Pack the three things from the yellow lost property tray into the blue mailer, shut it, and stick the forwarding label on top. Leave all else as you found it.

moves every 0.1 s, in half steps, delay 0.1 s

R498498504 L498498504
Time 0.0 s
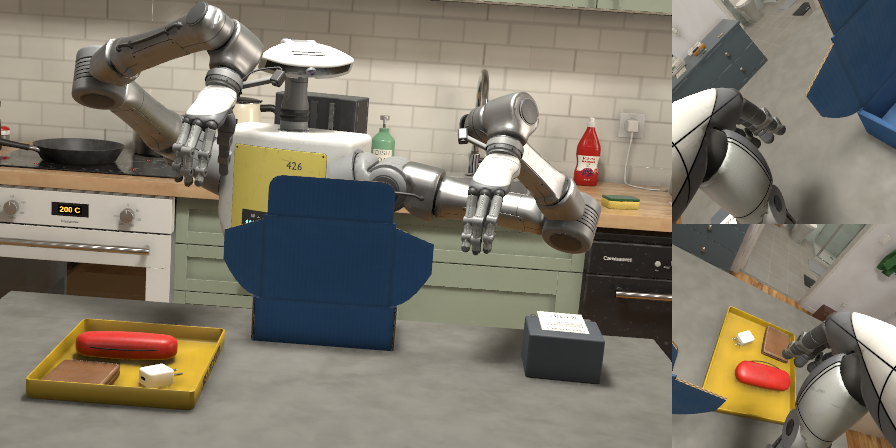C511 R452568682500600500465500406104t509490633i525612635m507613635r489613631e390536753 L568590685500600500535500593104t509510633i525388635m506387635r489387631e625594759

R474508506501498498500t501503501i500497501m500496500r500496500
R438522509503494499500t501507501i500493501m500493500r500493500
R400536513505490498500t502510500i500490500m500490500r500490500 L497496503
R381542516508488497500t502510500i500490499m500490500r500490500
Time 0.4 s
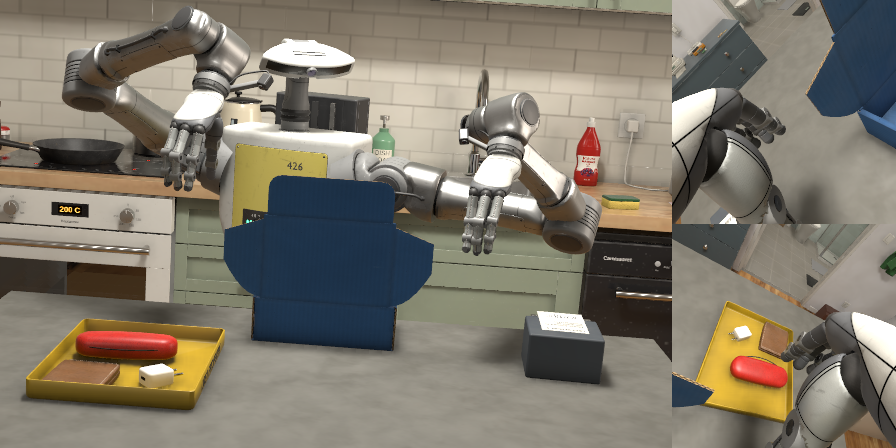C511 R445571682500600501467501406095t510496634i525606636m507607635r489607631e385538754 L568590685500600500535500593104t509510633i525388635m506387635r489387631e625594759

R378544517508488497500t501509500i500491499m500490500r500490500
R385542516505490498500t501509500i500491500m500490500r500490500
R401536514503492499500t502510500i500491500m500489500r500490500
R421530513501494498500t502510500i500490500m500489500r500489500
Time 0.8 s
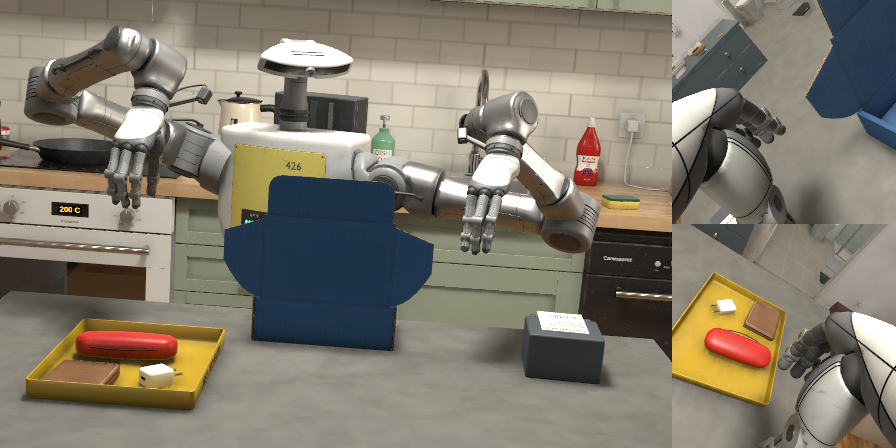C511 R421581685502600506475506403069t512508634i525593635m506594635r489594631e365547763 L568590685500600500535500593104t509510633i525388635m506387635r489387631e625594759

R421530513498494499500t502509500i500495500m500495500r500495500
R403536514497494501500t501503500i500495500m500495500r500495500
R385542518496496500500t500503500i500496500r500497500
R376546518495496502500t500503500i500497500m500498500
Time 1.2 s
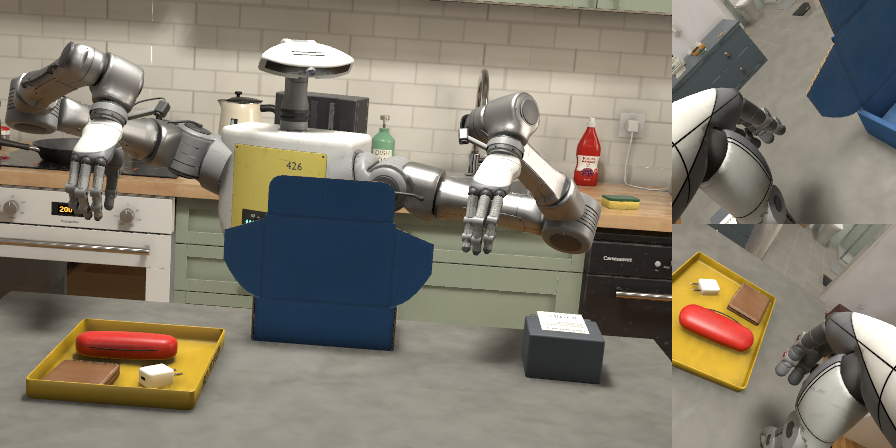C511 R403588687501600504479505402052t513517634i525585635m506585635r489585631e352554773 L568590685500600500535500593104t509510633i525388635m506387635r489387631e625594759

R387542518493496501500t501516498i499492499m500495499
R405536515495496502500t500501500i500499500m500499500
R437522511495498502500
R472508506497500501500
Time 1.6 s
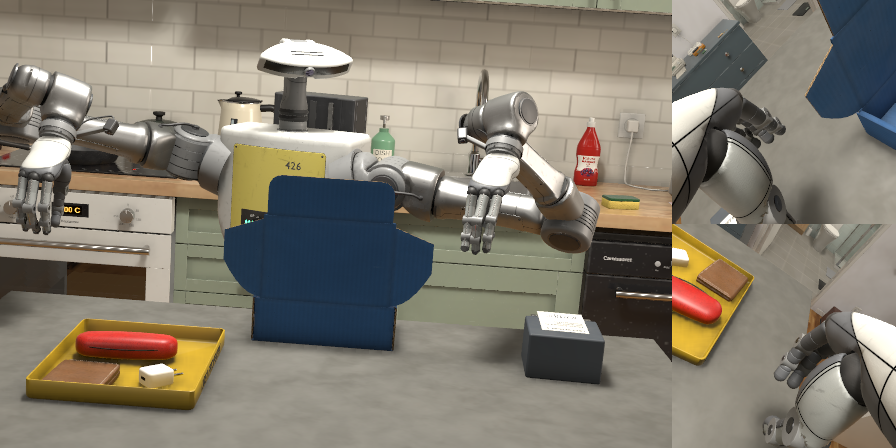C511 R381596690500600501482501402041t514524634i524580635m506581635r489584631e341561787 L568590685500600500535500593104t509510633i525388635m506387635r489387631e625594759

hold
Ri500501500
hold
hold
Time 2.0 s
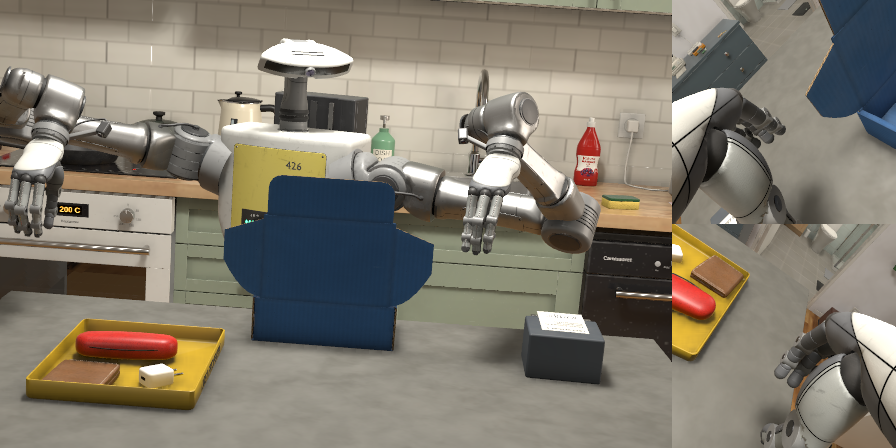C511 R379597690500600500482500402047t513519634i525583635m506582635r489584631e339562789 L568590685500600500535500593104t509510633i525388635m506387635r489387631e625594759

hold
R498498504
hold
R498498504
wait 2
B500499501
B502495508
R498498504 B505488521
B510480536
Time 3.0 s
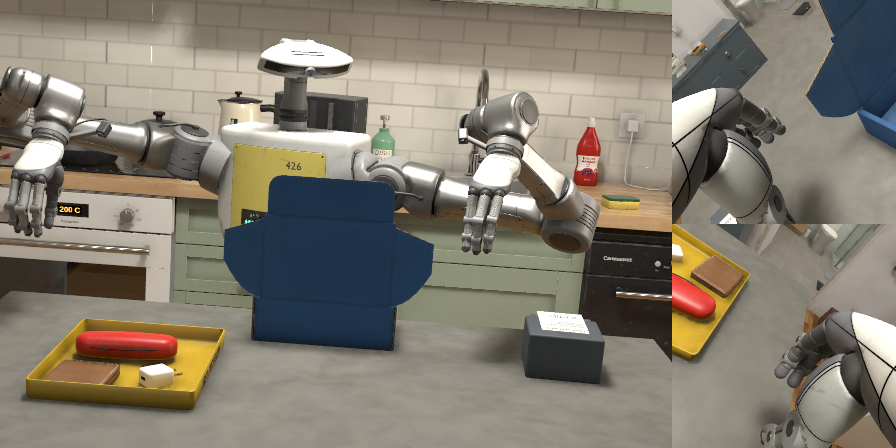C511 R380597690500600500482500402047t513519634i525583635m506582635r489584631e339562788 L569590686500600500535500594104t509510633i525388635m506387635r489387631e624594760

B513472549
B517466560
B519461569
B521458575
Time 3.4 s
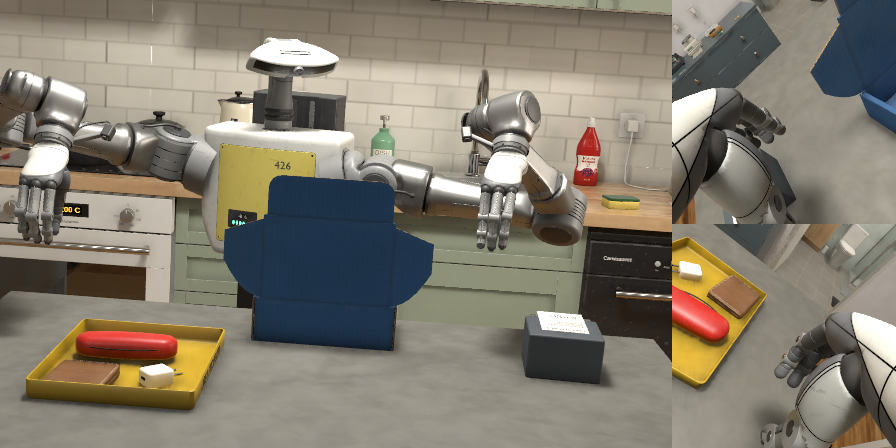C511 R387597676500600500495500400047t513519634i525583635m506582635r489584631e334563768 L575590696500600500522500597104t509510633i525388635m506387635r489387631e621593778

B522457578
B522457578
B521458574
B519462567
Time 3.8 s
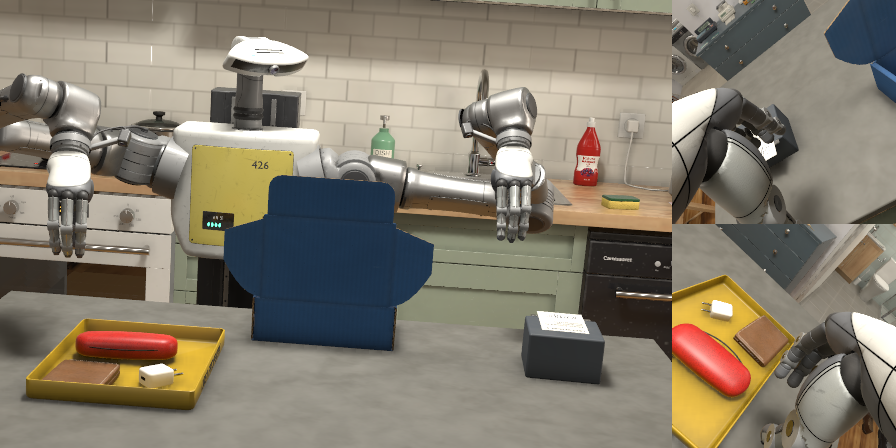C511 R404597655500600500517500402047t513519634i525583635m506582635r489584631e333562734 L583590716500600500501500600104t509510633i525388635m506387635r489387631e610594806

B516467559
B513473548
B509481535
B505489520
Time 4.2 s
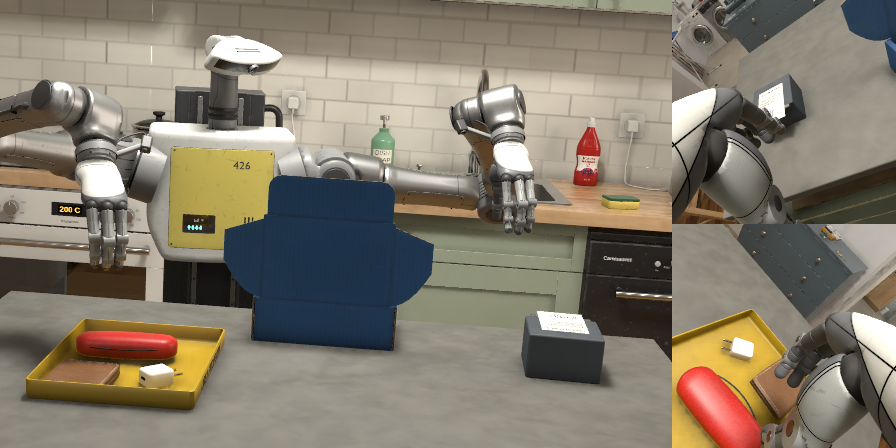C511 R420597642500600500534500406047t513519634i525583635m506582635r489584631e336562707 L586590732500600500483500599104t509510633i525388635m506387635r489387631e598594826

hold
hold
hold
hold
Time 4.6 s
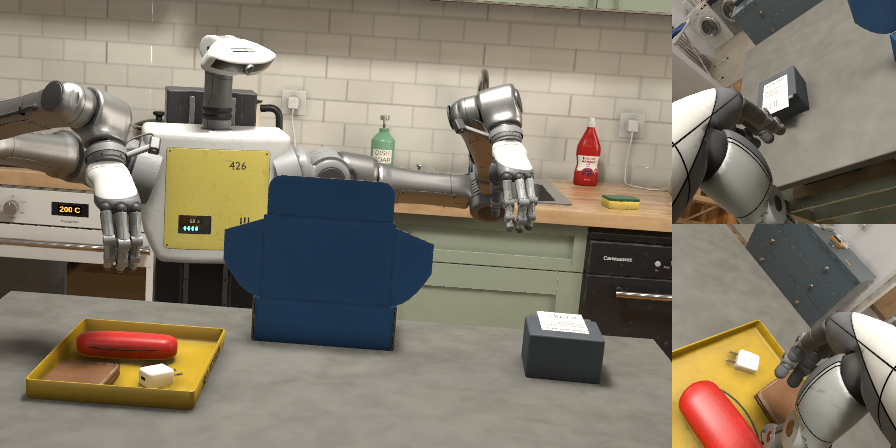C511 R424597640500600500537500407047t513519634i525583635m506582635r489584631e338562702 L586590736500600500480500598104t509510633i525388635m506387635r489387631e595594829

hold
hold
hold
hold
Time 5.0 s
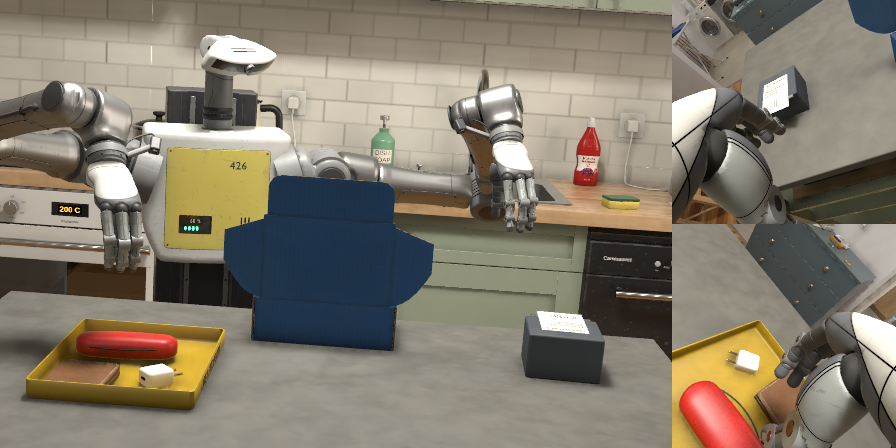C511 R424597640500600500537500407047t513519634i525583635m506582635r489584631e338562702 L587590736500600500480500598104t509510633i525388635m506387635r489387631e595594829

E494500
E472500
E439500
E405499
E380499
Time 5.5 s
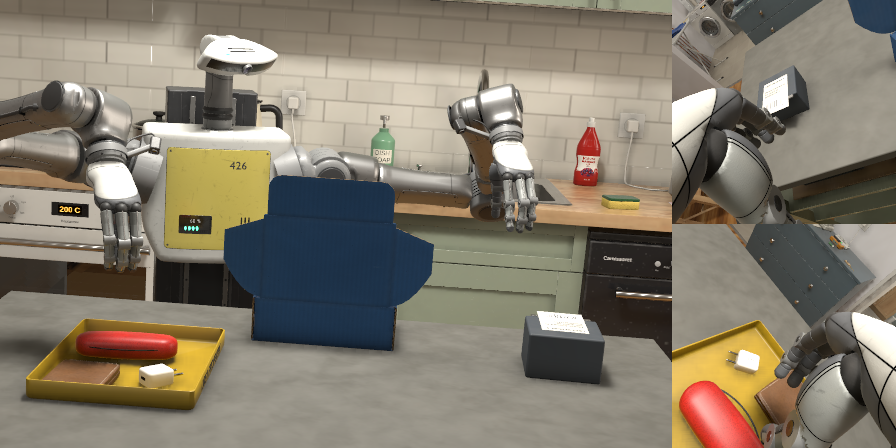C511 R424597640500600500537500407047t513519634i525583635m506582635r489584631e338562702 L587590736500600500480500598104t509510633i525388635m506387635r489387631e595594829

E370499
E377499
E402499
E438499
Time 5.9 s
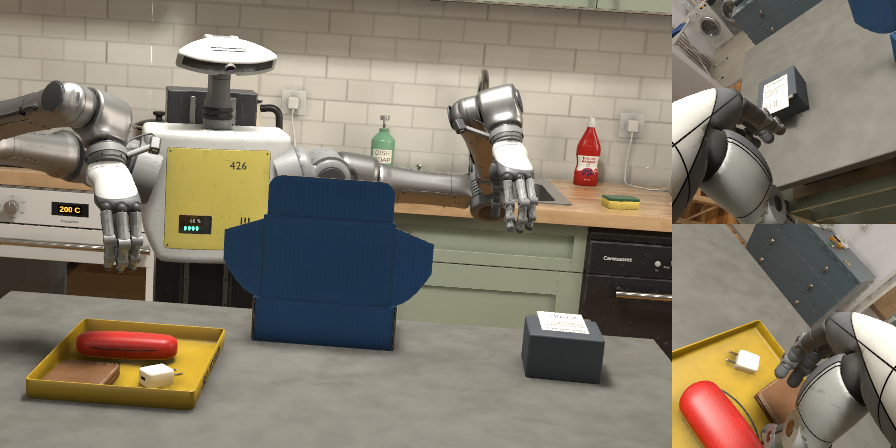C511 R424597640500600500537500407047t513519634i525583635m506582635r489584631e338562702 L587590736500600500480500598104t509510633i525388635m506387635r489387631e595594829

hold
hold
hold
hold
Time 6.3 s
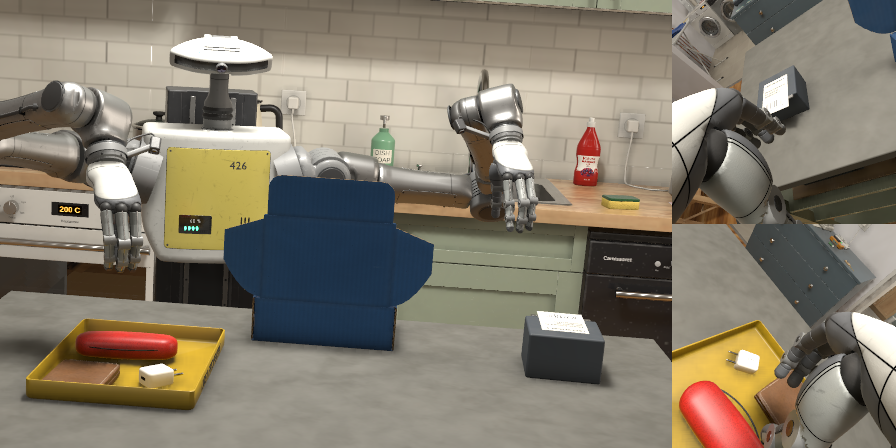C511 R424597640500600500537500407047t513519634i525583635m506582635r489584631e338562702 L587590736500600500480500598104t509510633i525388635m506387635r489387631e595594829

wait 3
R502500502500500498500
R512502504503502490500
R525504508507504483500
R541506512508506473500e505512495
R557508514514510462500e505514495
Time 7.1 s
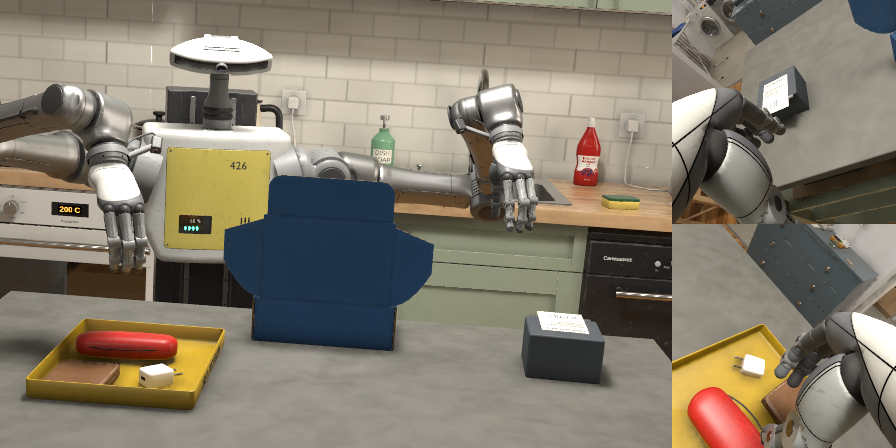C511 R427597640506600502536500407047t513519634i525583635m506582635r489584631e338564701 L587590736500600500480500598104t509510633i525388635m506387635r489387631e595594829

R568506518519512452500e505522493
R578500521526516443500e503530492
R586492523532520434500e503534492
R590484523541526425500e510540489
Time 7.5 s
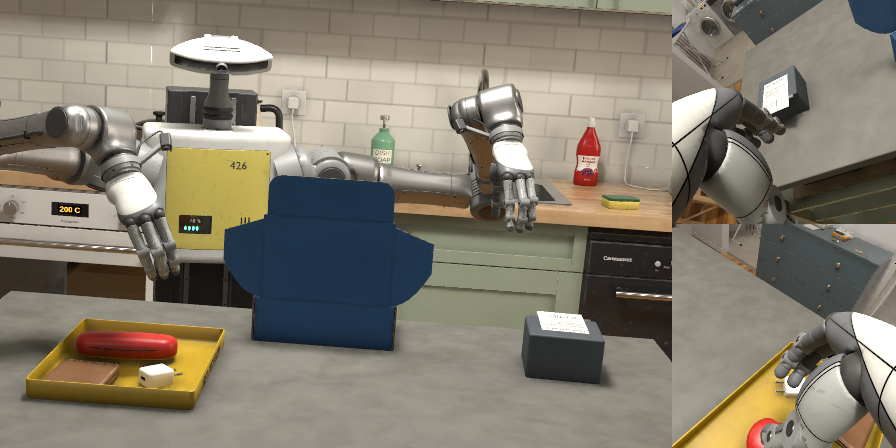C511 R442598644537592513528502404047t513519634i525583635m506582635r489584631e339567700 L587590736500600500480500598104t509510633i525388635m506387635r489387631e595594829

R590470521553530417500e507544491
R581458512564534410500e505548493
R569444500575538404500e507550493
R551434481585542399500e507554491
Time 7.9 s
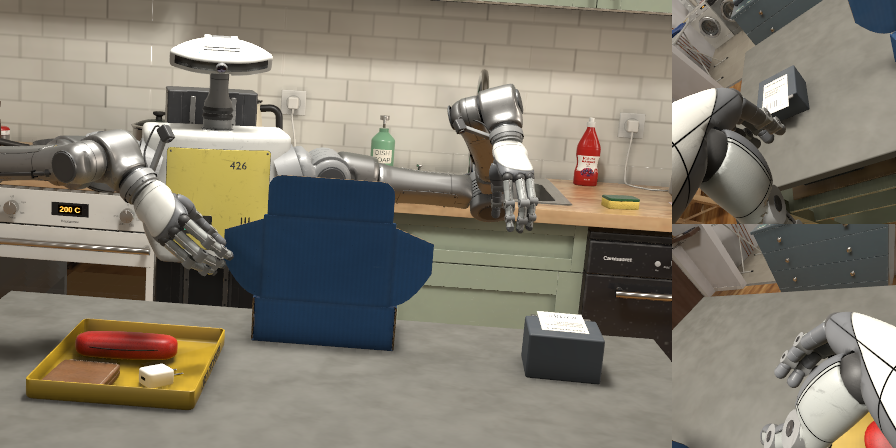C511 R463591648582550526515525404047t513519634i525583635m506582635r489584631e341575698 L587590736500600500480500598104t509510633i525388635m506387635r489387631e595594829

R528426460598544395500e511552492
R503422438611544393500e513542492
R479430420618544396500
R467438410617538402500
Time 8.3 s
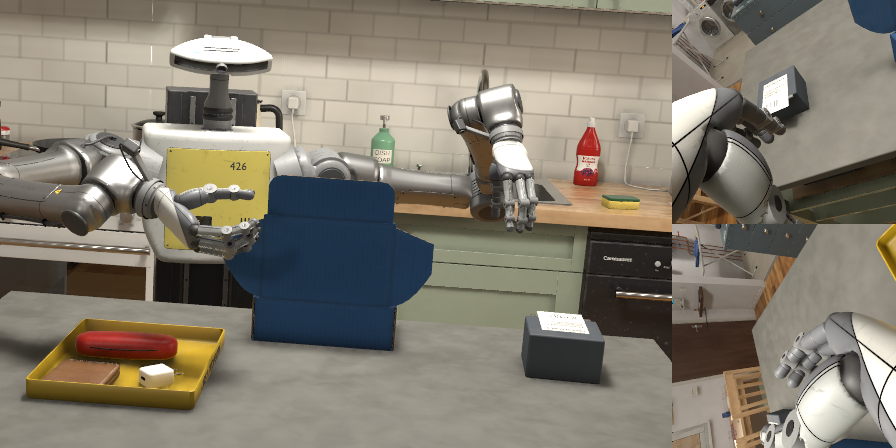C511 R471573640595470504525570433047t513519634i525583635m506582635r489584631e342583697 L587590736500600500480500598104t509510633i525388635m506387635r489387631e595594829

R461450409614534412500
R460462411609528421500
R461474420603526428500e517468492
R464492428601524432500
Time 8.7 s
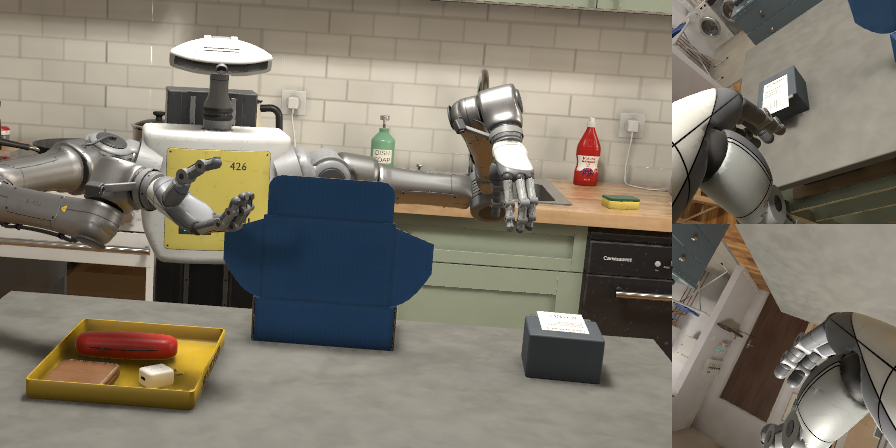C511 R463562619558441444564576487047t513519634i525583635m506582635r489584631e345582696 L587590736500600500480500598104t509510633i525388635m506387635r489387631e595594829

R465510434601526434500
R468522443598528438500
R470536455598528440500
R474546468595530443500
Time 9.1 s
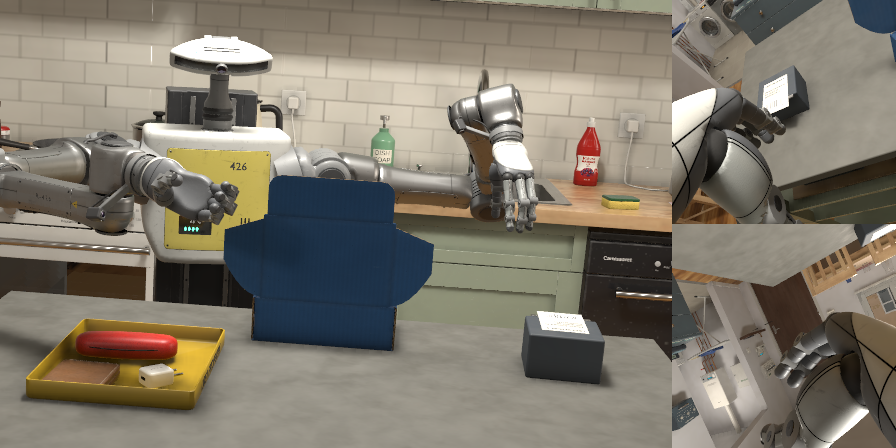C511 R455564603524477406592537515047t513519634i525583635m506582635r489584631e348576694 L587590736500600500480500598104t509510633i525388635m506387635r489387631e595594829

R478554483593532447500
R482556495590532451500
R485560508587534456500
R488558516582534462500e516470498
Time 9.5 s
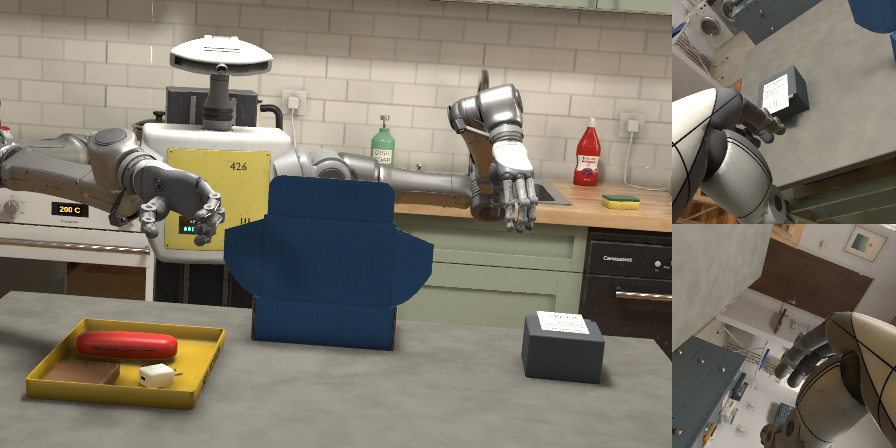C511 R450578598506536407600492503047t513519634i525583635m506582635r489584631e351568694 L587590736500600500480500598104t509510633i525388635m506387635r489387631e595594829

R487556522578536465500e516472498
R484552524573540470500e518472499
R484548526568542476500e523476497
R484544526563540481500e523480497
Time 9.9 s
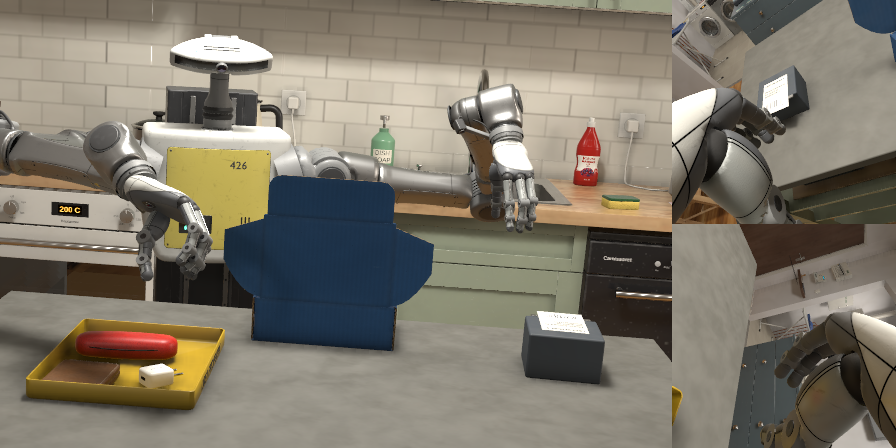C511 R447592602501580440591475468047t513519634i525583635m506582635r489584631e354563694 L587590736500600500480500598104t509510633i525388635m506387635r489387631e595594829

R482540526559540486500e525484496
R482534528552538489500
R486526526544532492500
R489520523535526495500
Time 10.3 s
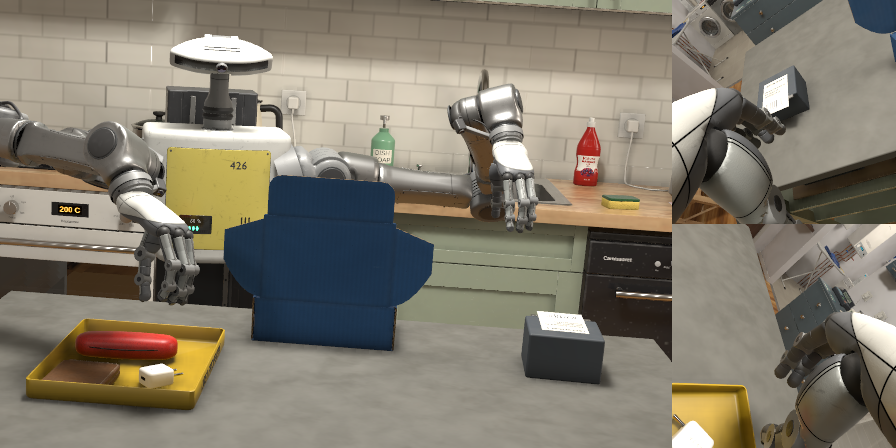C511 R444602609499598478575486435047t513519634i525583635m506582635r489584631e357559694 L587590736500600500480500598104t509510633i525388635m506387635r489387631e595594829

R491514519527520498500
R492508515518514501500
hold
R497498504504502501500
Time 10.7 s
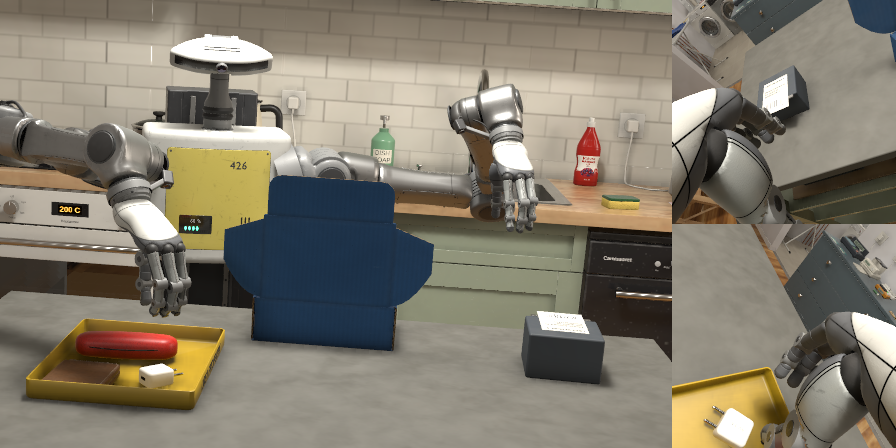C511 R442606614500600499564499423047t513519634i525583635m506582635r489584631e360559693 L587590736500600500480500598104t509510633i525388635m506387635r489387631e595594829

hold
hold
hold
R498504500498500498500
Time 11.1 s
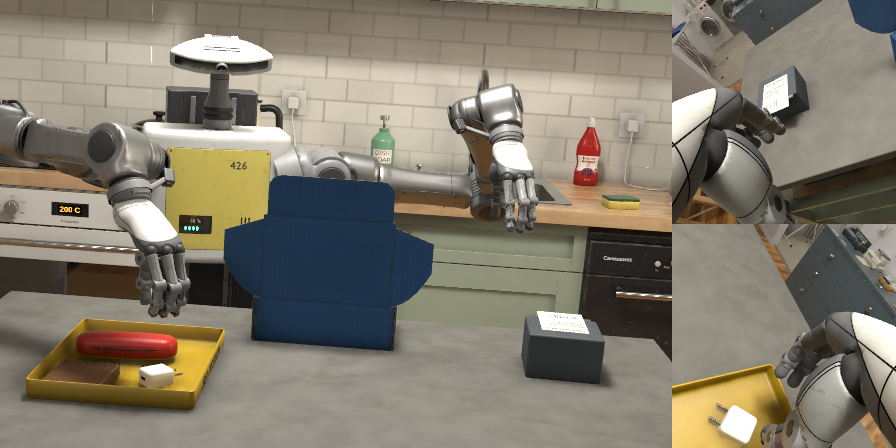C511 R442606614499600501563501422047t513519634i525583635m506582635r489584631e360559693 L587590736500600500480500598104t509510633i525388635m506387635r489387631e595594829

R496512497
R496522497498500500500
R498530500
R498540502e501520496
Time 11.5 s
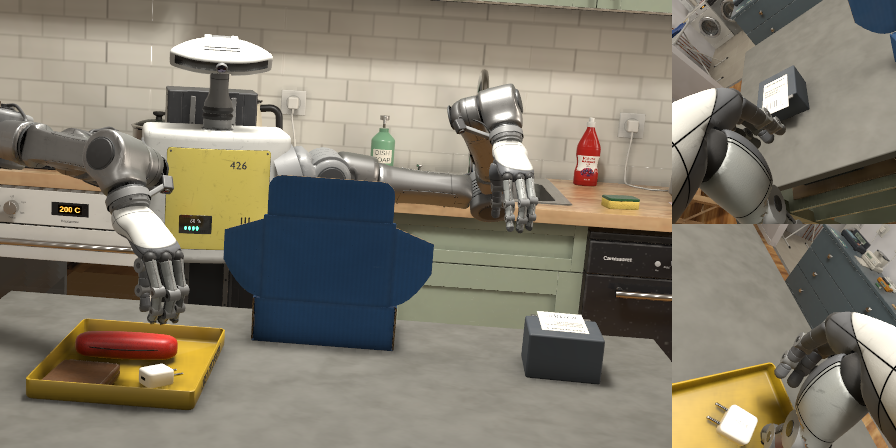C511 R442609613500600500563500422047t513519634i525583635m506582635r489584631e360560693 L587590736500600500480500598104t509510633i525388635m506387635r489387631e595594829

R496544501e501518496
R498530502
R498512502
hold
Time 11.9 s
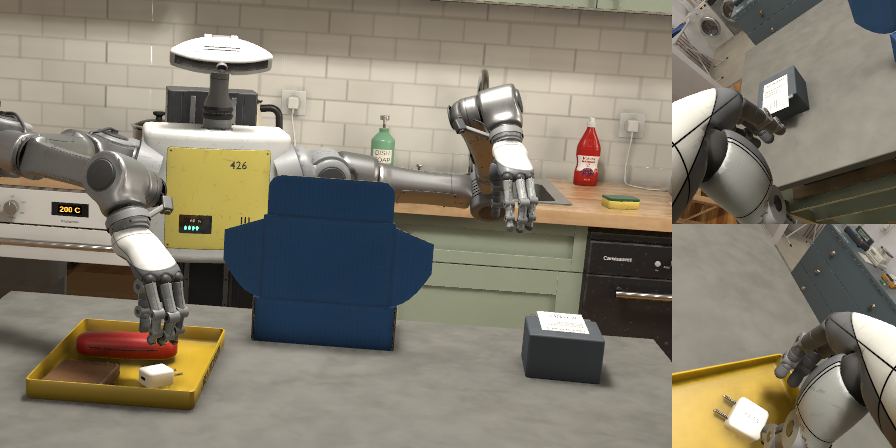C511 R442616613500600500563500422047t513519634i525583635m506582635r489584631e359563692 L587590736500600500480500598104t509510633i525388635m506387635r489387631e595594829

hold
R498528502498498498500
R498558502
R498570502
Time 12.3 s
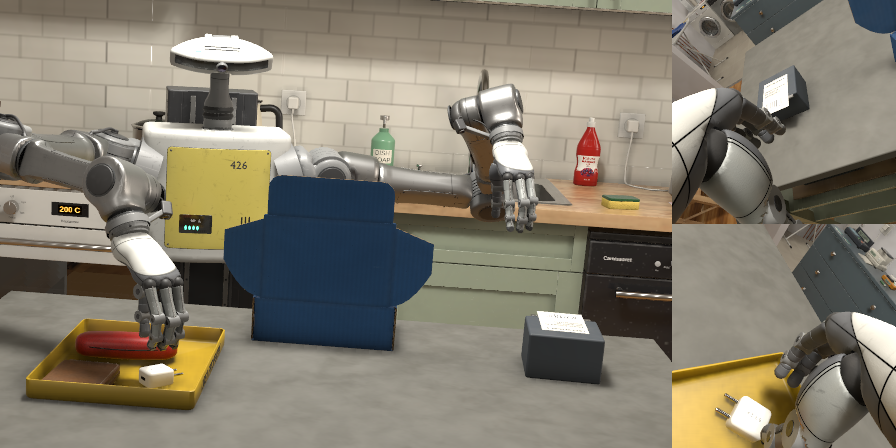C511 R442620613501600499563499423047t513519634i525583635m506582635r489584631e359564692 L587590736500600500480500598104t509510633i525388635m506387635r489387631e595594829

R498556502500500500500
R497546504
R499536504
R498524502
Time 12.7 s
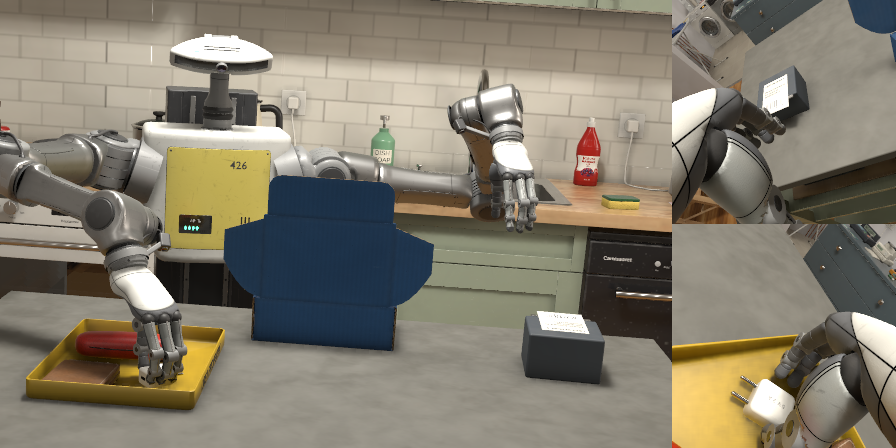C511 R442632613500600499563499423047t513519634i525583635m506582635r489584631e359571691 L587590736500600500480500598104t509510633i525388635m506387635r489387631e595594829

hold
hold
hold
Rt501503500i500497500m500496500r500496500
Rt501505500i500495500m500495500r500495500
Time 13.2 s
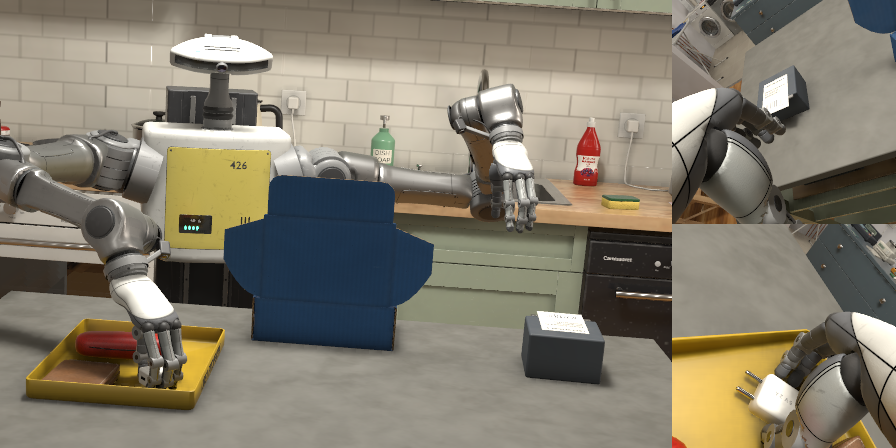C511 R442634613500600499563499423047t513519634i525583635m506582635r489583631e359573691 L587590736500600500480500598104t509510633i525388635m506387635r489387631e595594829

Rm500495500r500495500
Rt501504500i500495500m500495500r500495500
Rt501504500i500495500m500495500r500495500
Rt501504500i500495500m500495500r500495500
